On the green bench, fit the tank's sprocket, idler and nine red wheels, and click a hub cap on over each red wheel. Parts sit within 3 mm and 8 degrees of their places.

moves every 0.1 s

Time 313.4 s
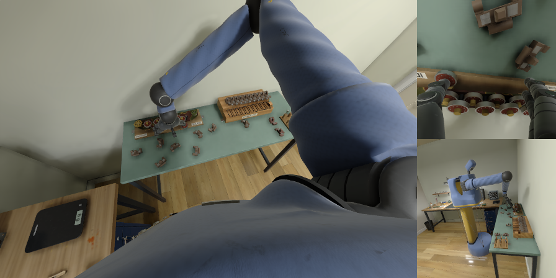C557 R442668378476589539408493461153t500410677i515590678m485589678e543534391 E484557

R507502502
R506502503
R505502504
R505502504t500501501
R504502503
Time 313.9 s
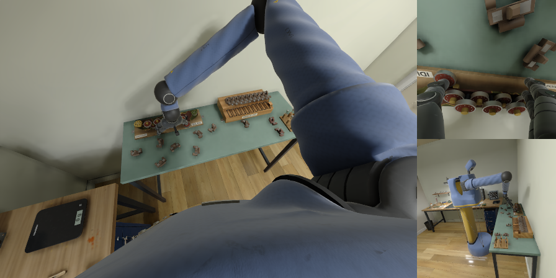C557 R445668381476589539408493461153t500409677i515590678m485589678e548534391 E484557

R502502503
R501501502
Rt500502501
hold
hold
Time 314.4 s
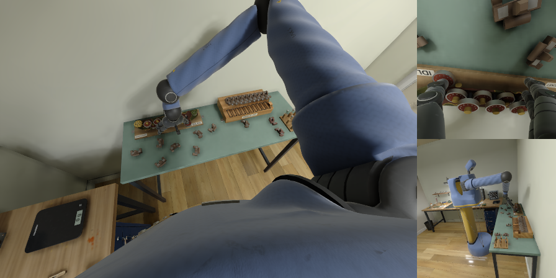C557 R445668382476589539408492461153t500408677i515590678m485589678e549534391 E484557

Rt500503501
hold
R500499498
R500497498t500504501
R500496496
R501496494t500502500
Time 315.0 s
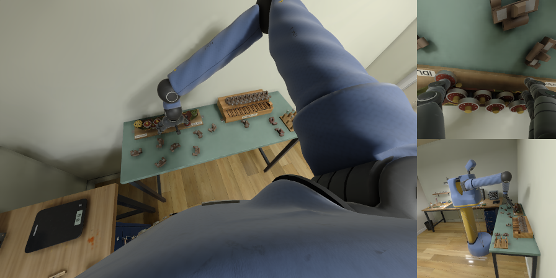C557 R446667381475589538408491461153t500411677i515590678m485589678e551534391 E484557

R503497492t500499500e506498500
R503499491t500497500
R502500493
R501502496t500499500
R500503498
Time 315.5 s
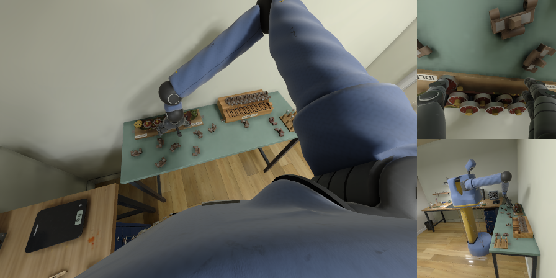C557 R447668379475589538408491461153t500408677i515590678m485589678e551534391 E484557

R500503498
R499504498t500501500
R499504499
R499504499t500503500
R498503499
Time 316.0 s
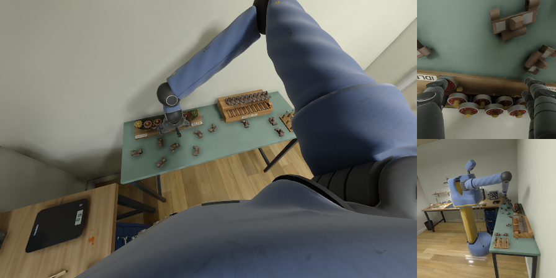C557 R447669379476589539408493461153t500406675i515590678m485589678e549535391 E484557

R497502498t500504501
R496502498t500505502
R495502498t500506503
R494502498t500507503
R493501497t500508504
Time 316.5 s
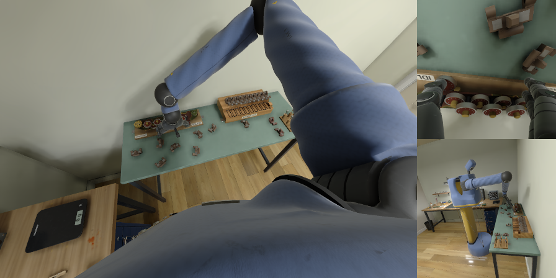C557 R445669379477589539408493461153t500405675i515590678m485589678e546535391 E484557

R494501497t500509504
R494502498t500509504
R495502498t500509504
R495502498
R496502498t500509503
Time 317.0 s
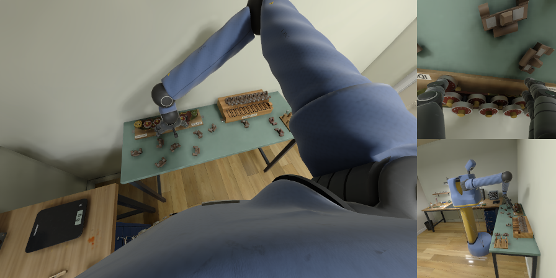C557 R443669378477589539408493461153t500407676i515590678m485589678e544535391 E484557

R497502498t500509503
Rt500509503
hold
hold
hold
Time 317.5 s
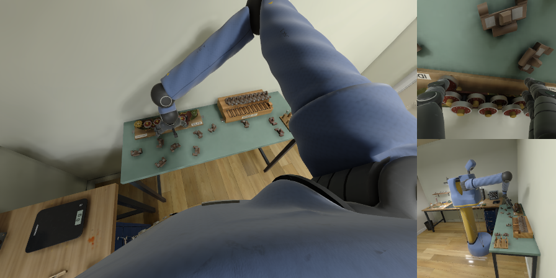C557 R443668378477589539408494461153t500410677i515590678m485589678e543535391 E484557

hold
hold
Rt500507502
R498502497
R499502496
R499500495
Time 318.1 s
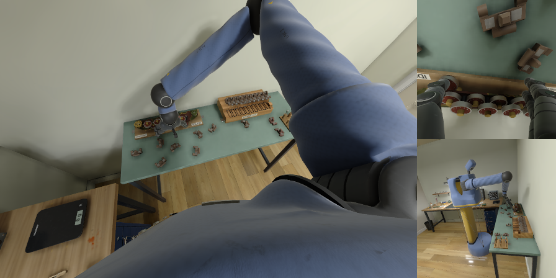C557 R443668378477589539408494461153t500411677i515590678m485589678e543535391 E484557

R499497497t500506502
R499496500t500503502e514500501
R499495503t500500501
R499497504t500496499
R498500505t500495498
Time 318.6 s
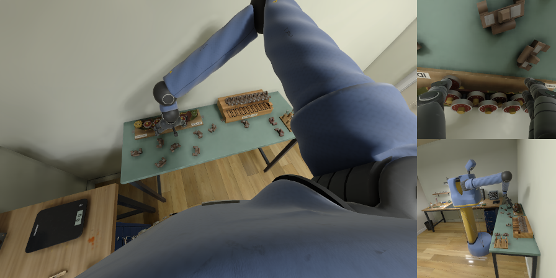C557 R443667378475589538408491461153t500414679i515590678m485589678e546534391 E484557

R498502504t500495498
R499503501
R499503498
R499502496
R498502495
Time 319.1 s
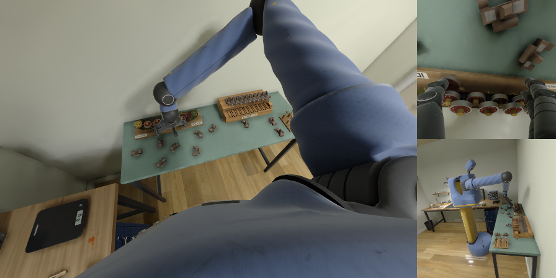C557 R442669379475589538408491461153t500408676i515590678m485589678e546535391 E484557

R497501494
R496501493
R494500493
R493500493t500503501
R492500494
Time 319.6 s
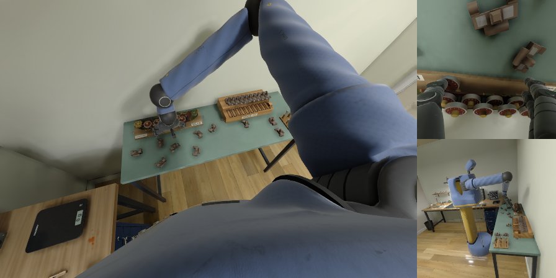C557 R440669377476589538408492461153t500407676i515590678m485589678e542536391 E484557

R491500495t500504501
R490500496e498504500
R490500498e497503500
R490500499t500504502e498503500
R490501499e498504500
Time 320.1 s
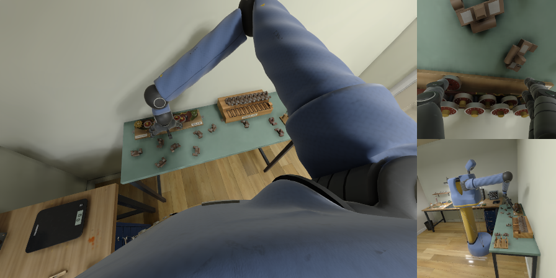C557 R435669376476589538408492461153t500408676i515590678m485589678e538536390 E484557

R490501499e499504500
R491500500
R492500500
R494500500
hold
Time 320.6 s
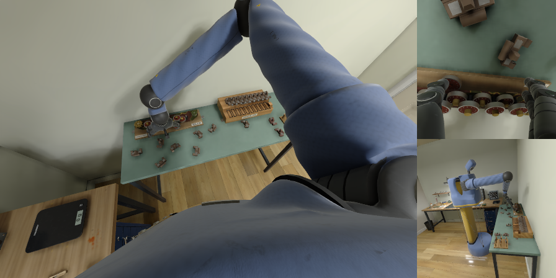C557 R432669377476589538408492461153t500409677i515590678m485589678e534536390 E484557

R498501499
R498501499
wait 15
Rt500502501
hold
hold
hold
hold
hold
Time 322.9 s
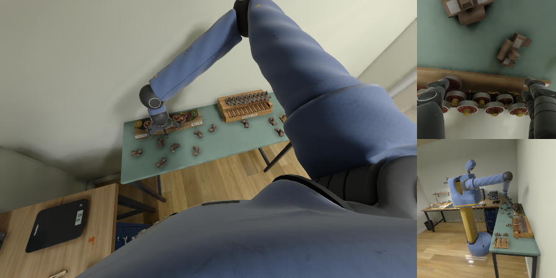C557 R431669377476589538408492461153t500409677i515590678m485589678e534536390 E484557

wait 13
Rt500502500
hold
hold
hold
hold
Rt500501501
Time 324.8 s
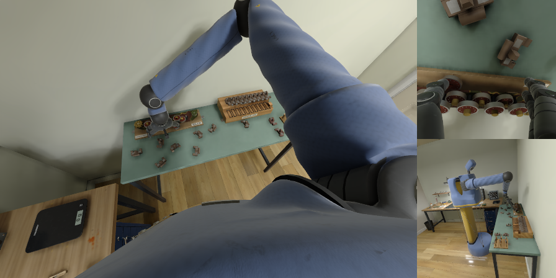C557 R431669377476589538408492461153t500409676i515590678m485589678e534536390 E484557

hold
hold
Rt500502501
hold
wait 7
Rt500502502
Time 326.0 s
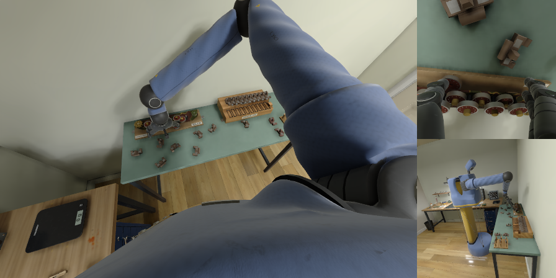C557 R431669377476589538408492461153t500409676i515590678m485589678e534536390 E484557

hold
Rt500502501
R499499499
R500496499
R500494499
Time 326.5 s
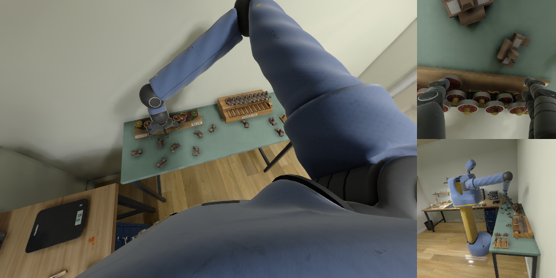C557 R432668376476589538408492461153t500410677i515590678m485589678e534536390 E484557

R499492499
R498493498t500499500
R498495496t500499499
R497498495t500499499
R497500495
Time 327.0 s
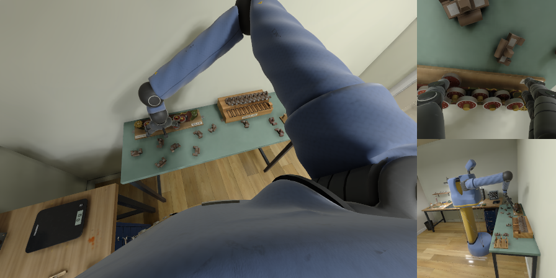C557 R431666376475589538408490461153t500410677i515590678m485589678e535535390 E484557

R498503496
R499504498
R499504499
R499504499
R500504498
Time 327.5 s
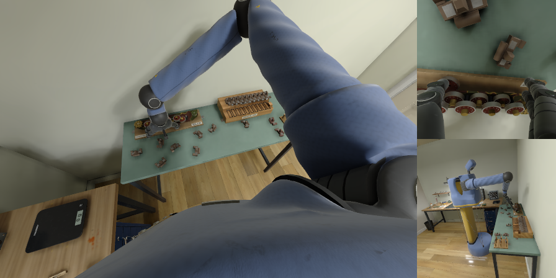C557 R430668375475589538408491461153t500409676i515590678m485589678e534537390 E484557

R500503498
R499503499e503501500
Re503503501
hold
Rt500502501
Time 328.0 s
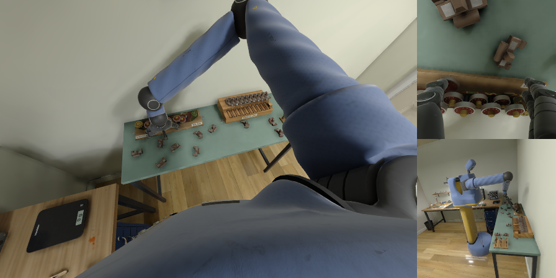C557 R430670375476589539408492461153t500407676i515590678m485589678e532537390 E484557

hold
Rt500503502
hold
R499501499
R498501500t500503501
R497501501
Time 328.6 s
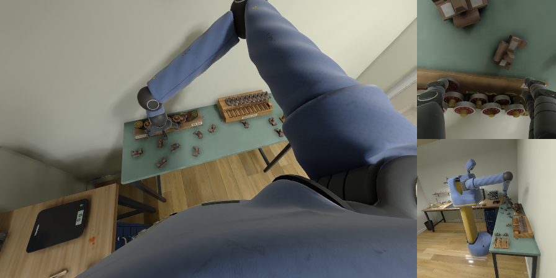C557 R430670375476589539408492461153t500408677i515590678m485589678e531537390 E484557

R496502501t500504501
R497501502
R498501502
R499501502
R500501502
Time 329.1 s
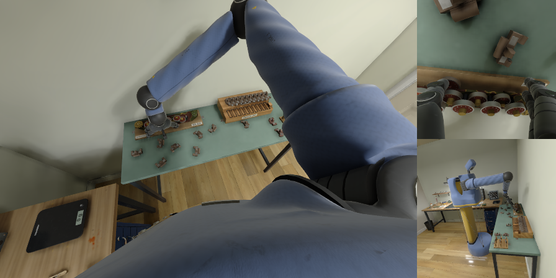C557 R429670377476589539408492461153t500409676i515590678m485589678e531537390 E484557

R501501501
R501501501
hold
Rt500502501
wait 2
R501502500t500501501
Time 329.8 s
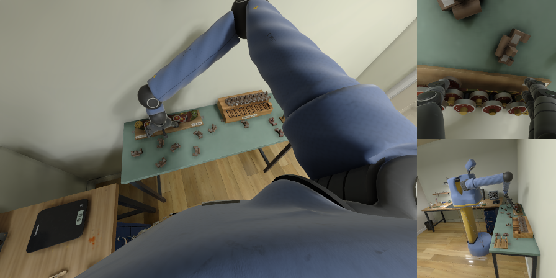C557 R430670378476589539408492461153t500410677i515590678m485589678e532537390 E484557

R502502501
R503502501
R502501501
hold
hold
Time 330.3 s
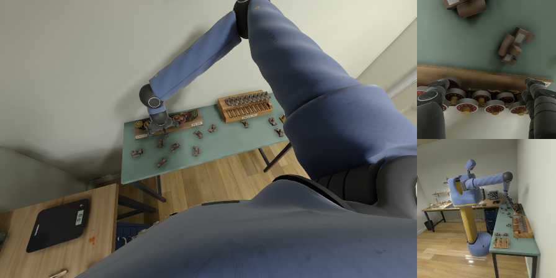C557 R431670379476589539408492461153t500409677i515590678m485589678e534537390 E484557

hold
hold
R500502499
hold
Rt500501500
Rt500501500
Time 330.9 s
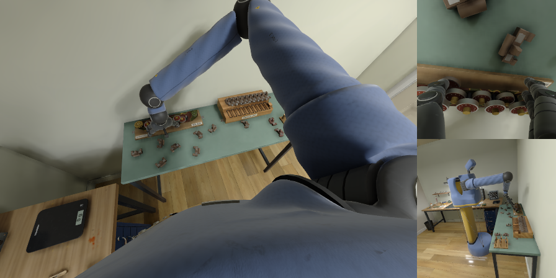C557 R431670379476589539408493461153t500409677i515590678m485589678e534537390 E484557

R500501500
R501501500
R502501500
hold
hold
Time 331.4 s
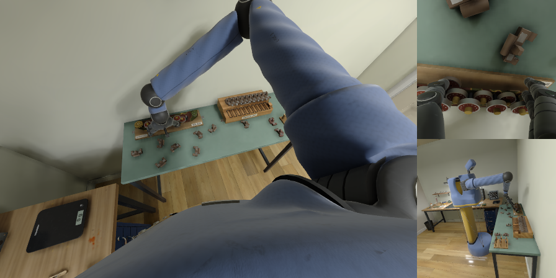C557 R431670379476589539408492461153t500410677i515590678m485589678e535537390 E484557

R500502499
hold
hold
Rt500499500
hold
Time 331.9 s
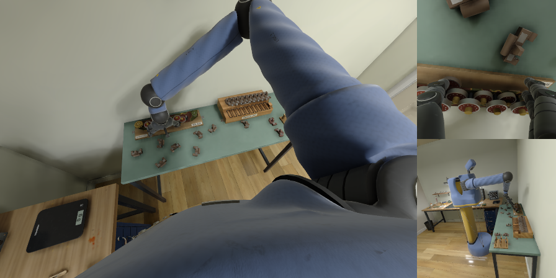C557 R432670379476589539408492461153t500409677i515590678m485589678e535538390 E484557

hold
Rt500501500
hold
Rt500502501
hold
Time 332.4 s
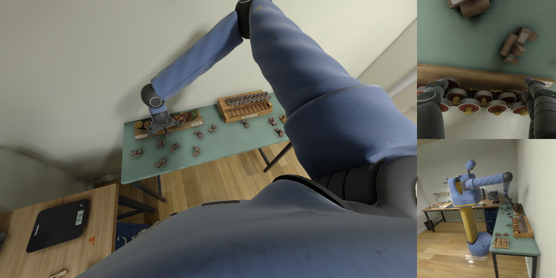C557 R432670379476589539408492461153t500408676i515590678m485589678e535538390 E484557

Rt500503501
R499501498
R498500497t500503501
R498500495e505500500
R499500495e505502501
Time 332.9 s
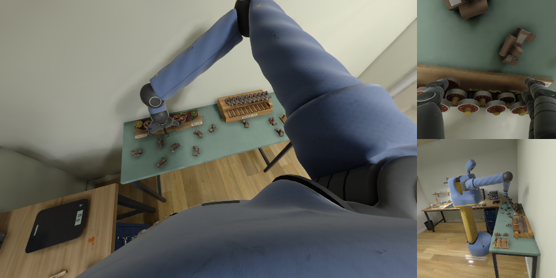C557 R431669378476589538408492461153t500408676i515590678m485589678e534536390 E484557

R501500494e508503501
R503500494t500503502
R505501494
R504500495
R503501496
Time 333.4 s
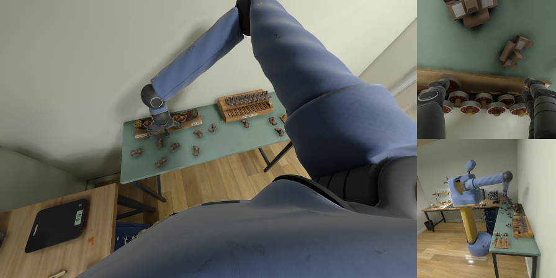C557 R433668376476589538408492461153t500410677i515590678m485589678e535535390 E484557

R502501497
R502501497t500501500
R501501498
hold
Rt500501500
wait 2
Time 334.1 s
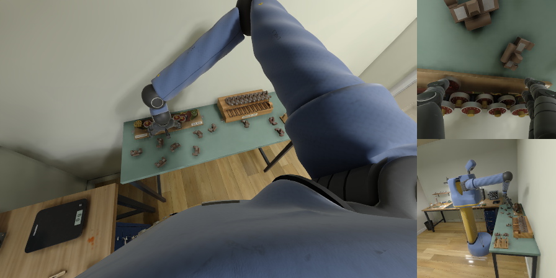C557 R434668376476589538408492461153t500409677i515590678m485589678e536535390 E484557

R500498498
R500496498
R500494499
R499492499t500499500
R496493499
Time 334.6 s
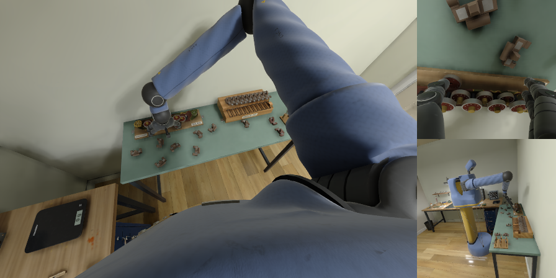C557 R434666376475589538408491461153t500409677i515590678m485589678e537534390 E484557

R492495500
R489498501
R489500501
R493503500
R497504499
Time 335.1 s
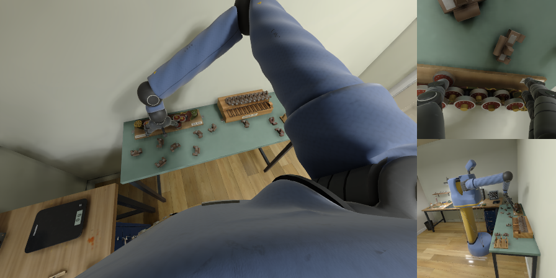C557 R430666377475589538408491461153t500409677i515590678m485589678e534535390 E484557

R500505498e501505501
R500504498e500504501
R499503499e500502500
R499503499e502504500
R501502498
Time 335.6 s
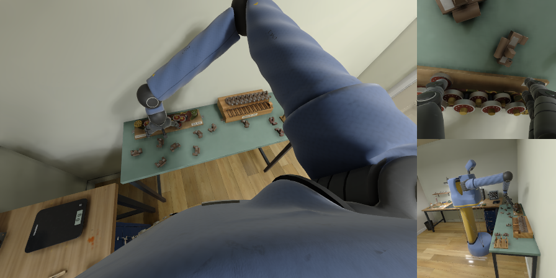C557 R430668377476589539408492461153t500406676i515590678m485589678e532535390 E484557

R502501498t500504502
R504501497
R505501497
R505501497t500504502
R505502498t500504501
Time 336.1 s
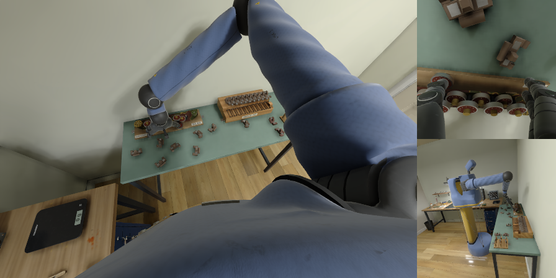C557 R432668376476589539408492461153t500408677i515590678m485589678e533535390 E484557

R505502499499500502500t500504501
R504502499t500504501
Rt500504501
Rt500504501
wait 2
R501502499t500504502
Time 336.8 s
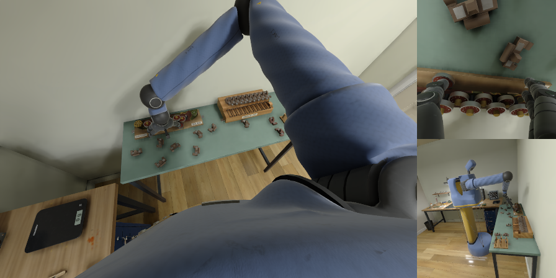C557 R433668376476589539408493461153t500409676i515590678m485589678e534535390 E484557

R501502500
R502502500
R503502500
R504502500
R503502499
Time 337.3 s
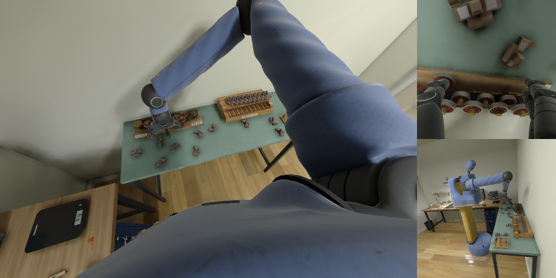C557 R435668377476589539408493461153t500409677i515590678m485589678e536535390 E484557

R502502499
hold
hold
hold
hold
R499502497t500503502
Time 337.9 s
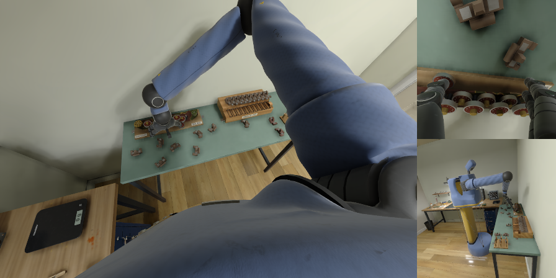C557 R435668377476589539408493461153t500409677i515590678m485589678e536535390 E484557

R498502497
R496502497
R494502498
R492501499
R491501500
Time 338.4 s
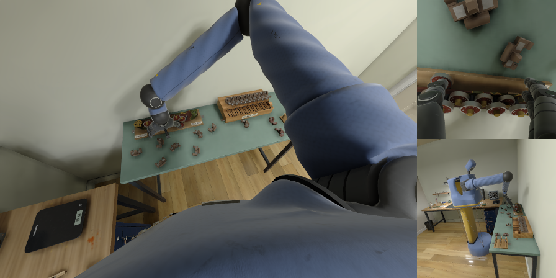C557 R433668376476589539408493461153t500407676i515590678m485589678e534535390 E484557

R492501500t500506502
R493501501
hold
Rt500506502
Rt500506502
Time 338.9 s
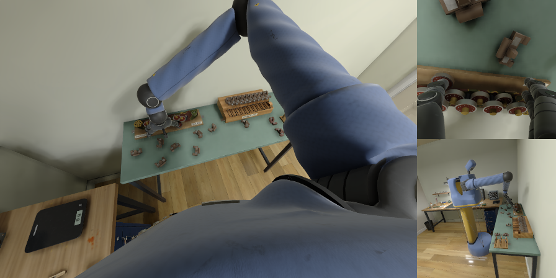C557 R430668377477589539408493461153t500408677i515590678m485589678e532536390 E484557

hold
Rt500506502
hold
hold
R499498499e511501502
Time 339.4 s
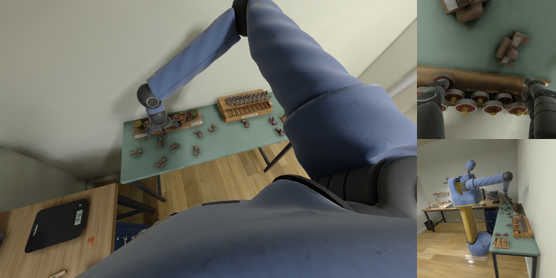C557 R430668377477589539408493461153t500409677i515590678m485589678e532536390 E484557

R500495499e511499502
R500492499t500503501e512499502
R500490498t500497499e509497501
R499490496t500495499
R498492494t500496499
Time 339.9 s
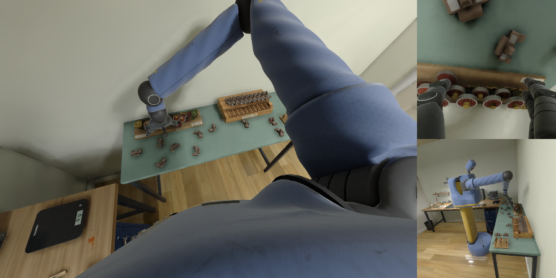C557 R430665376475589538409491461153t500411677i515590678m485589678e535533389 E484557

R499494491500497500500t500498499
R501495488501493500500
R504497486501488500500
R507498486501484500500
R509499486501482501500e534504504
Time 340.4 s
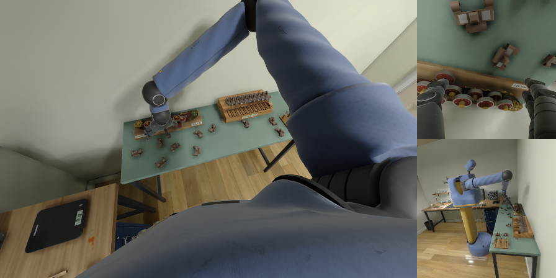C557 R432663371469589534416491446153t500409677i515590678m485589678e541533390 E484557

R510499487501482501500e535503503
R511500487501482501500e538504502
R512501488501482500500
R512499490501482500500
R513499490500481501500
